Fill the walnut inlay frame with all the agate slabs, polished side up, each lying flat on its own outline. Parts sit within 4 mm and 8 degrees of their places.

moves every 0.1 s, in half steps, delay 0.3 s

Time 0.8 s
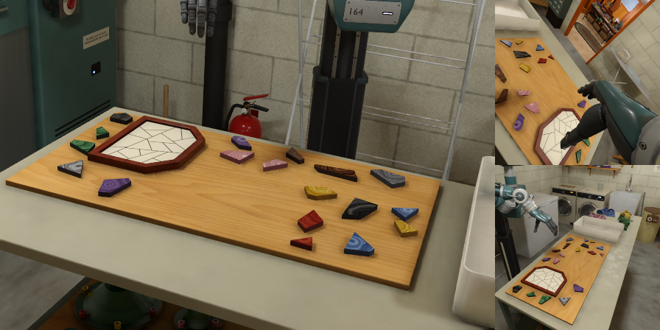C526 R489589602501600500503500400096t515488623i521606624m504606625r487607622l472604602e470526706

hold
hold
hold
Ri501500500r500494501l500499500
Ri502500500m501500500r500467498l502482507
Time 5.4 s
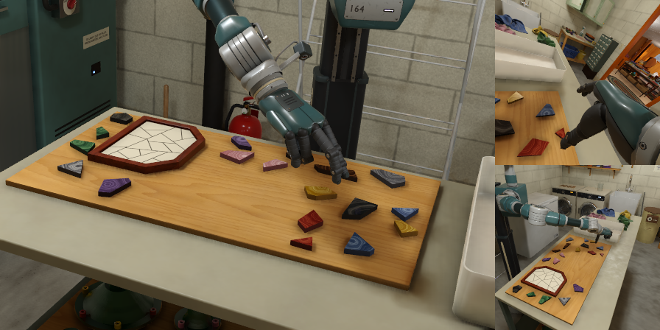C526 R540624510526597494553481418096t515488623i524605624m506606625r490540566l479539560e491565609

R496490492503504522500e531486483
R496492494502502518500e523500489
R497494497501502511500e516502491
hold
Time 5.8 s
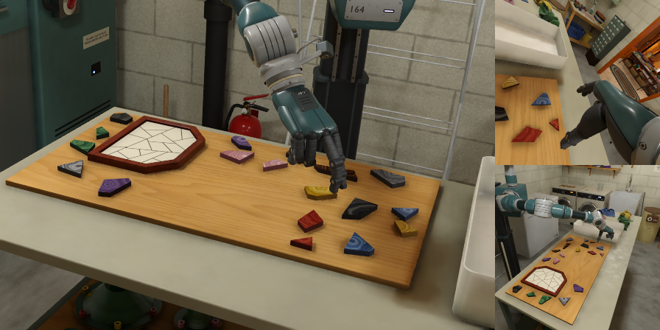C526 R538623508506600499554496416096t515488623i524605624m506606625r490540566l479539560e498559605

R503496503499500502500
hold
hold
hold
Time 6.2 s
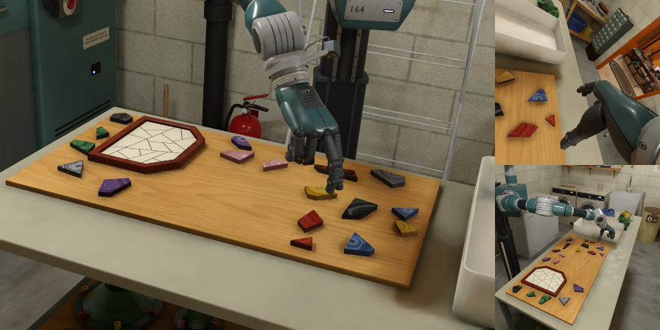C526 R537623507501600500554500416096t515488623i524605624m506606625r490540566l479539560e500558604

hold
hold
R504496506
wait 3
R503512503t500505501i500491501m500494500
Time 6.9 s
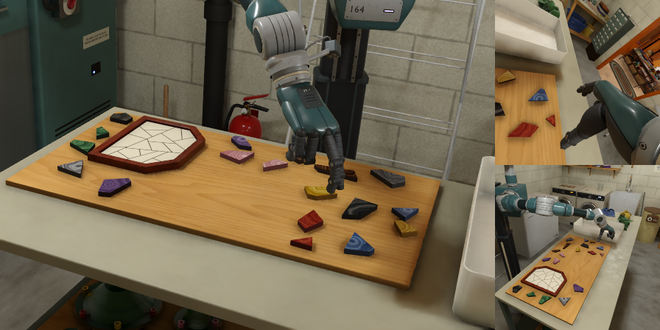C526 R538622507500600500554500416096t515488623i524605624m506606625r490540566l479539560e500558604

R503530503t500511501i500486501m500489500
R505560504t500511501i500486500m500488500
R506584502t500513500i500489500m500488500
R508596503t500512500i500488500m500488500
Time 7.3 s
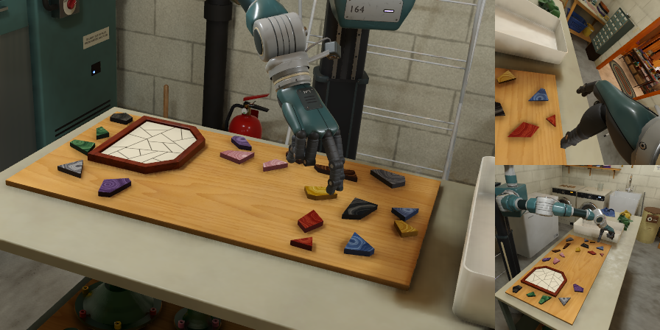C526 R538625507500600500554500416091t515493624i524597626m506601625r490540566l479539560e500559604

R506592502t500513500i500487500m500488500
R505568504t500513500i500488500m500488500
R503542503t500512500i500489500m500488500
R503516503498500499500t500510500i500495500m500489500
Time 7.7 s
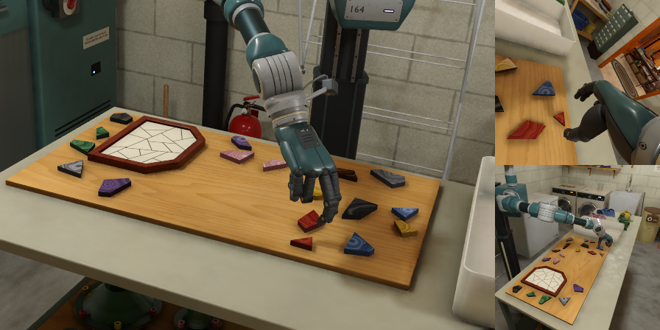C526 R539644507501600500554500416060t515508624i524581625m506586625r490540566l479539560e503570602

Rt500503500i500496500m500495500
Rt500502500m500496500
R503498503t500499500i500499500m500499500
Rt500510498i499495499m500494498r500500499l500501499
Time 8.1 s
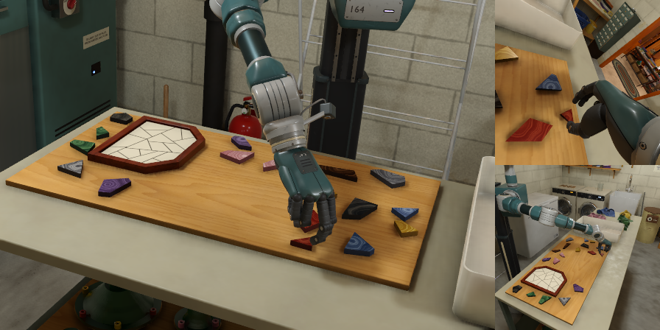C526 R539650507501600500554499416037t515520624i524572625m506573625r490540566l479539560e504574602

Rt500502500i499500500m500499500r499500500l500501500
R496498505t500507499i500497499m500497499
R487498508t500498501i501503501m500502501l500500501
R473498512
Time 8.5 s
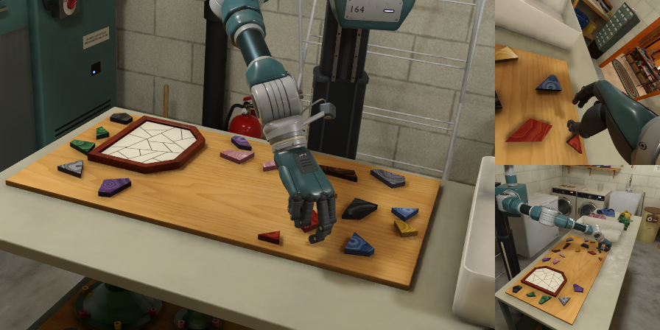C526 R539650507501600500554499416028t515525624i523568625m506569624r490540566l479539559e504574602

R459496516500498500500r501500500
R452498518
R454498516502498501500t500499500
R466498512
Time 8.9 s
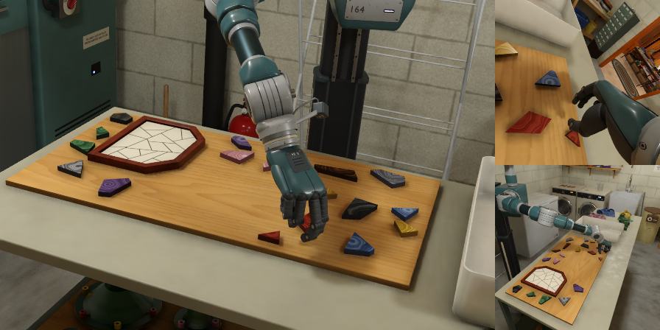C526 R533650509501600500554499416032t515524624i524571626m506570625r490540566l478539560e500574604

R483498507
R496500505
hold
hold
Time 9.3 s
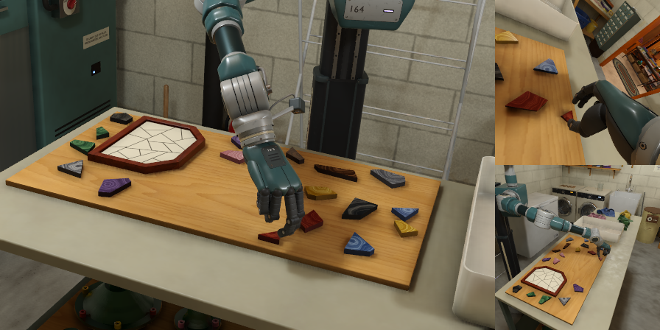C526 R525650511501600500555500416033t515523624i524571626m506570625r491540566l479539560e496575606

R501504503498498499500
R501510503
R501516504
R503516503
R503516503
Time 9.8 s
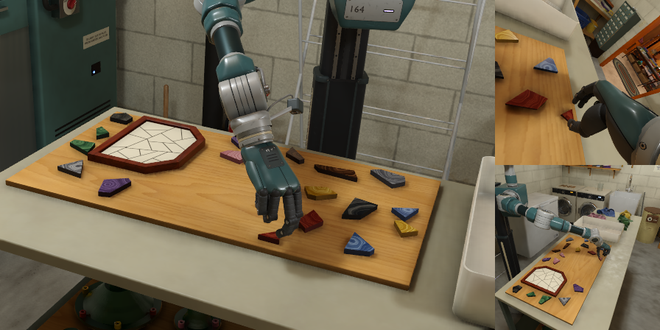C526 R525651511501600500555499417033t515523624i524571626m506570625r491540566l479539560e496576606

R503514503
R503510503
R503508505
R503506505
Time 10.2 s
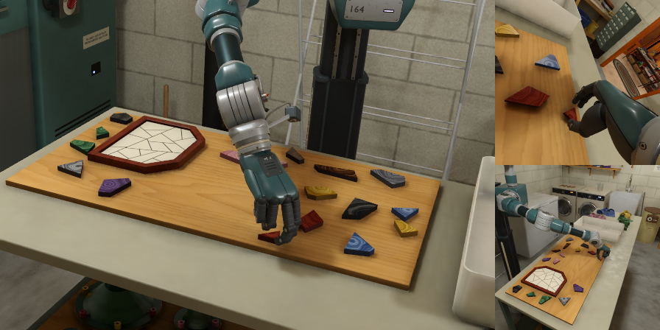C526 R525655511501600500555499417033t515523624i524571626m506570625r491540566l479539560e497579606

R501504504
Ri500500499
hold
hold
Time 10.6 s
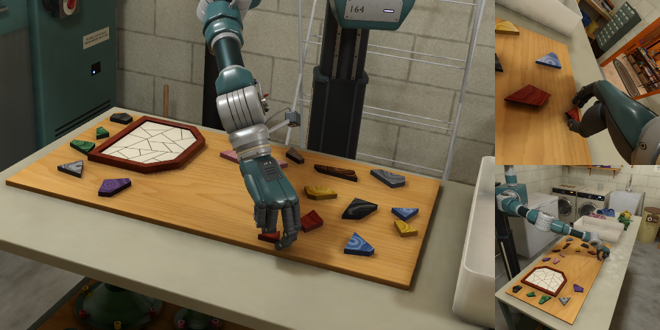C526 R525657511501600500555499417033t515523624i524571626m506570625r491540566l479539560e498579606

hold
R502500507
R503496509t500502500i500499500m500497500
Rt500504500i500493500m500495500
R502496507t500504500i500490500
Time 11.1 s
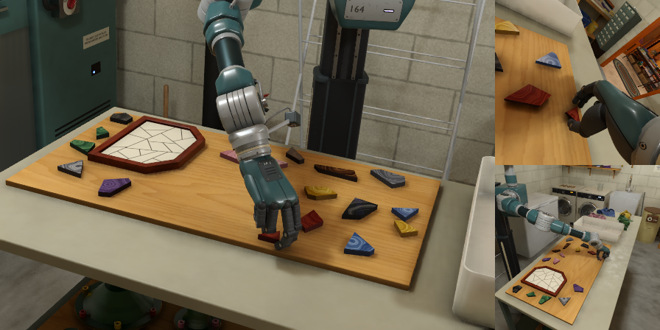C526 R525657511501600500555499417033t515523624i524571625m506570625r491540566l479539560e498579606

Rt500504500i500496500m500495500
R503496503t500504500i500496500m500495500
Rt500504500
Rt500504500
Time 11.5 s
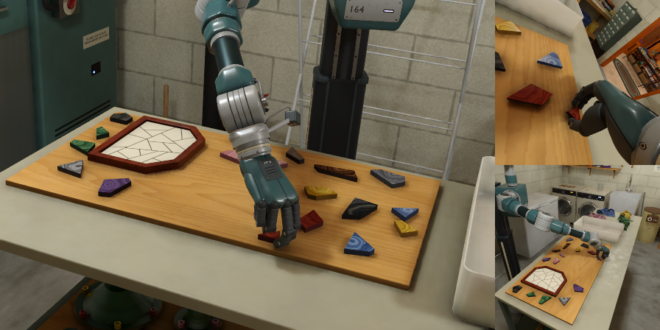C526 R525656512501600500555499417023t515527624i524564625m506566625r491540566l479539560e496579606

Rt500503499i499500500m500499499l500500499
Rt501507498i499498499m500497498r500500497l500500498
Rt501510497i499496499m500495498l501500497
hold
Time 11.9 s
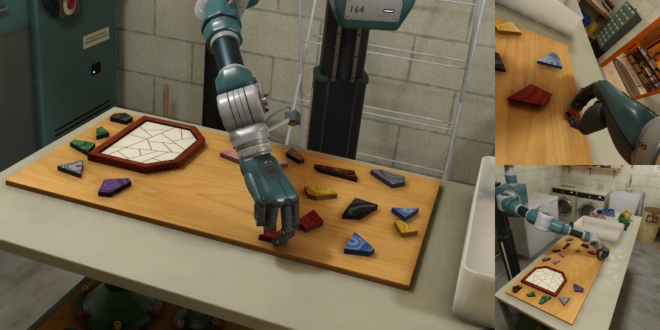C526 R525656511501600500555499417018t515530625i524562625m506562626r491540566l479539560e496578606

Ri499495498m500494498r499500497l501501497
Rt501509497i499494498
Rr500500497l500500498
Ri499495499r500500497l500500498
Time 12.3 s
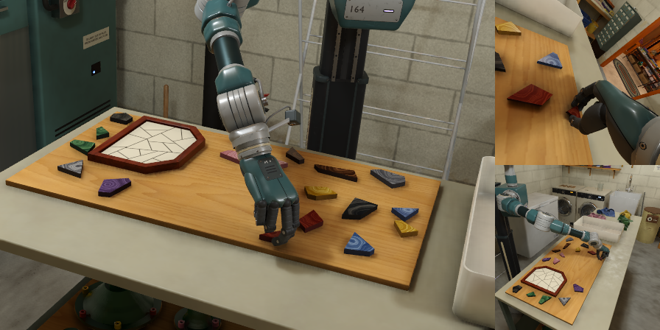C526 R525656511501600500555499417016t515531624i524562625m506562625r491540563l479539557e496578606

hold
R501492503t500507499i499497500m500496499r500501497l500501498
R501484503t500506499m500497499l500501498
R503472505t500505499
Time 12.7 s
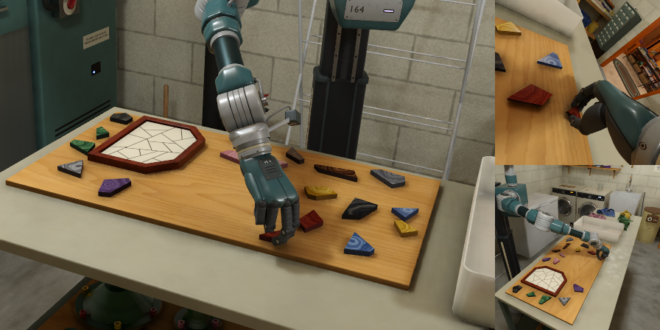C526 R525656511501600500555499417015t515531624i524562625m506561625r490540560l479540554e496578606

R502462507500498500500t500505499i500497499r500502499
R496456511500492500500t500504499i500498499m500498499r500501500
R491460520499482502500r500501501l500500501
R483470539500466500500
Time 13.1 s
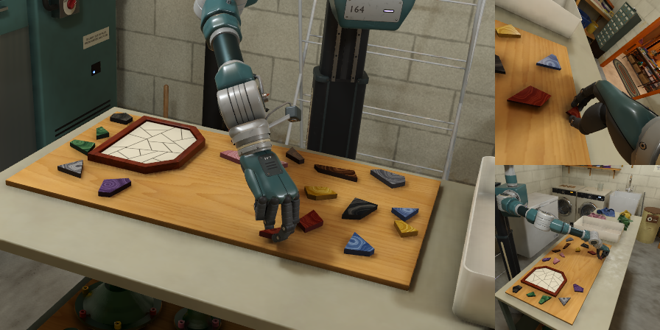C526 R525652512501600500556499417016t515531624i524562626m506561625r490541557l478541552e495575607

R475480557502450501500r500500502l501500502
R464490576502432501500t500504499
R456496593502416501500
R447498602503404499500
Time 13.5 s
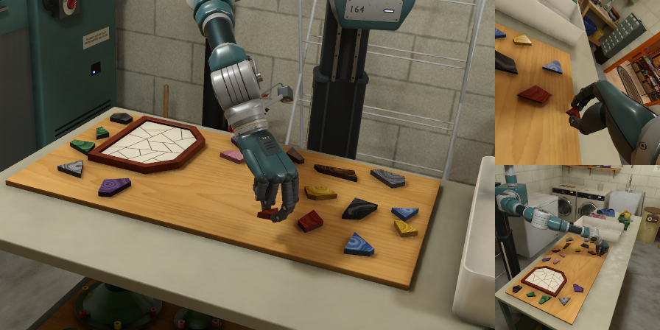C526 R522645517501600500570499428016t515531624i524562625m506562625r490542558l478541553e488574611

R444500606503396499500
R442500603503394499500
R439500600503394499500
R436498597502394501500
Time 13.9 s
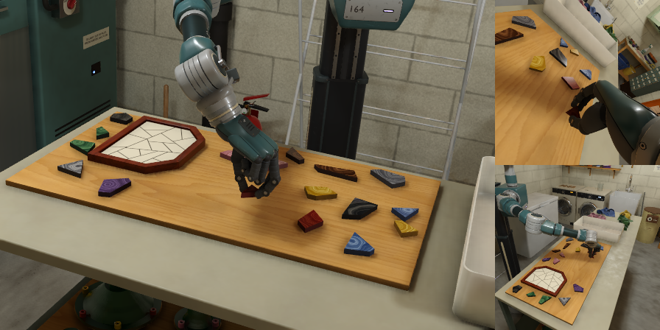C526 R512644536500600500599500483016t515530624i524562625m506562625r490542559l479541554e483577616

R433498592504394501500
R432498585504394501500e494482504
R432498578504394501500e485478514
R429498573503394503500
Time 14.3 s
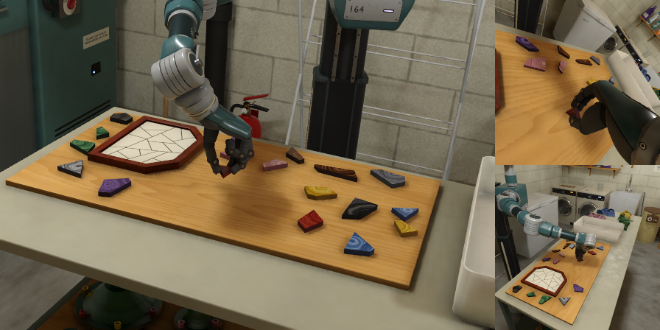C526 R499645556501600499583500556016t515530624i524562625m506562625r490542559l479541554e481576618

R426500570503394503500
R425498566502394501500
R425498559502396501500
R430500552501404503500
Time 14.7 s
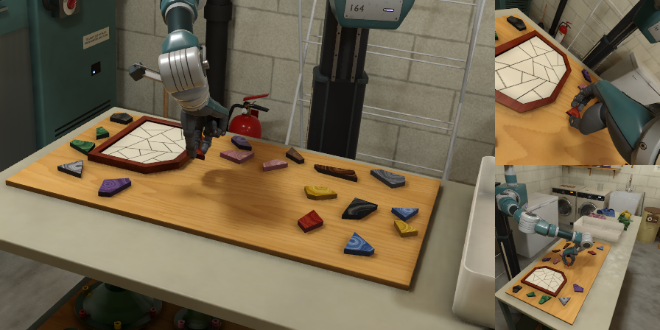C526 R484645572500600500520500598016t515530624i524562625m506562625r490542559l479541554e474571624

R436504546501414503500
R450508536501430503500
R464512526502446501500
R480514516502466501500t499503499r499499501l500499501
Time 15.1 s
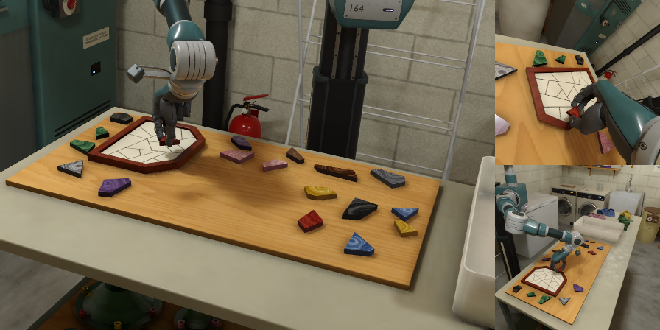C526 R468645583500600500450500587016t515530624i524562625m506562625r490542559l479541554e464568638

R490514509499482502500
R496510505
R499506502
R501502503
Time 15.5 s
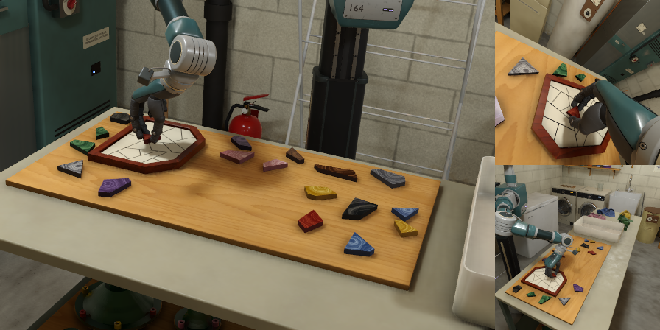C526 R461648588500600501423499564017t515530624i524562625m506561625r490542560l479541554e461568645

hold
hold
R501500503500506500500
R499502502499512502500
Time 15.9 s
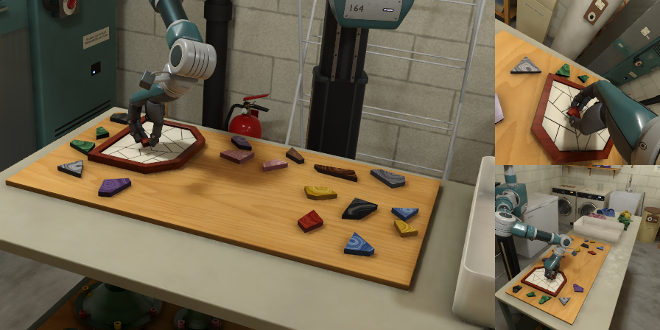C526 R460649588499600500423499563017t514530624i524562625m506561625r490541560l478540555e461569645

R499504502499514502500
R499506502499514502500t501504500m500499500
R499506502
R499508502500504500500
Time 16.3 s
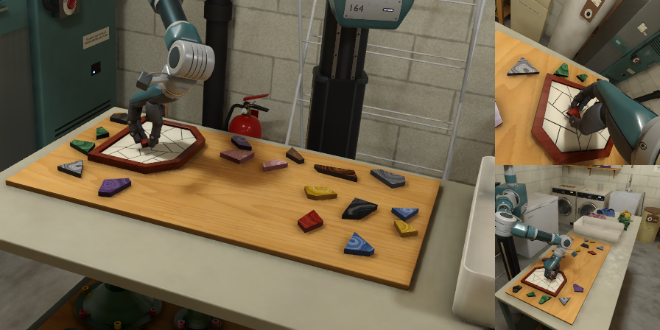C526 R460650588498600500427499568017t514530624i524562625m506561625r490541560l478540555e461569644

R501508503500502500500
R503508503
R504506501
R502504501
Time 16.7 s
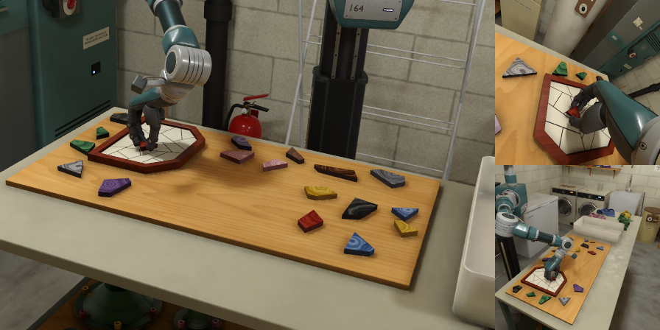C526 R459652588498600500430498572017t515530625i524562625m506562626r490541560l478540555e462570643

R501502503
Rt501503499
R501500503t500501500i500499500m500499500
Rt500499500i500501500m500501500
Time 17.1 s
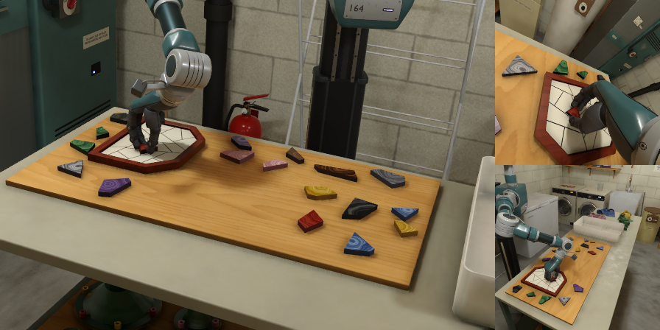C526 R459653588498600500430498572017t515530625i524562625m506562626r490541560l478540555e462570642

Rt500499500m500502500
Rt500498500i500502500m500503500
Rt500497500i500503500m500503500
hold
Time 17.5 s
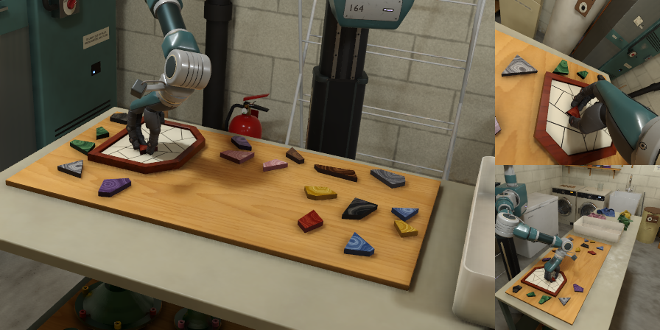C526 R459653588498600500430498572019t515529625i524563625m506563626r490541560l478540555e462570642

Ri500501500
hold
Rr500500502l500500502
Rt500501500l500499503
Ri499501500l501499503
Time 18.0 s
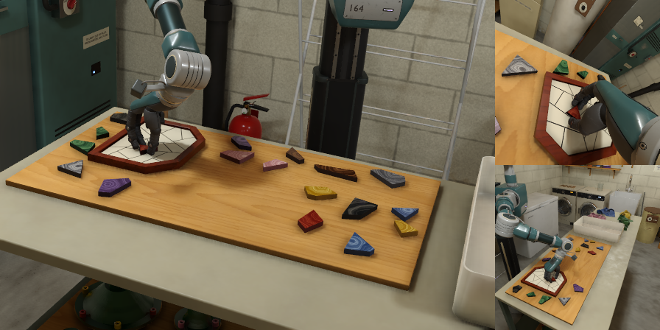C526 R459653588498600500430498572024t515527625i524565625m506566626r490541561l478540555e462570642

Rr500500502l501499502
Rr500500502l501500502
R503494503r500500502
R503488503r500500502l500500501
R502480501e497488501
R501474503500502500500t500498500i500502500m500502500r500499501
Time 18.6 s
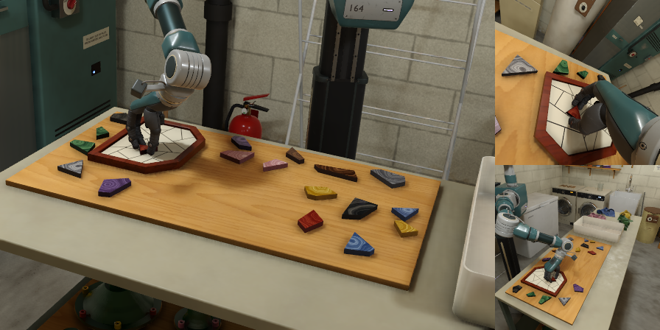C526 R459653588498600500430498572024t515527625i523566625m506566626r490541564l479539559e462570642

R503470503500508500500t500492500i500508500m500508500
R504470506500518500500t500487500i500513500m500513500
R505478510500534500500t500484500i500516500m500516500
R508486515499550502500
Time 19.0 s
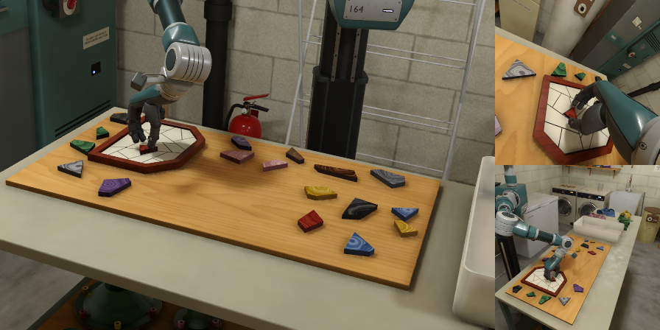C526 R459648588498600500432498573028t515525625i523568625m506568626r490540566l478539559e462568643

R509492518499570502500
R509496518499586502500
R505500516500596500500
R503500516498602499500
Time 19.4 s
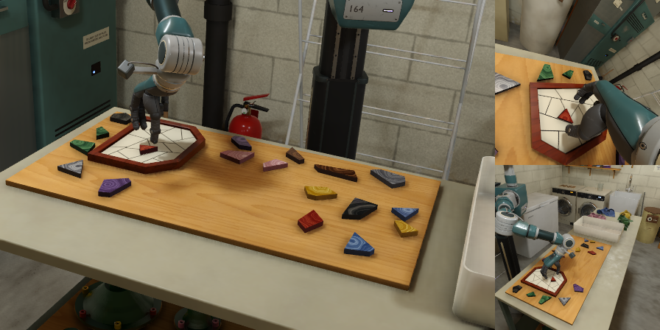C526 R461645591497600501462498592059t514510625i523584625m506584626r490540566l478539559e462568642

R496498511497604501500e495504509
R490498505499606502500
R483498494497606501500
R477500488497604501500
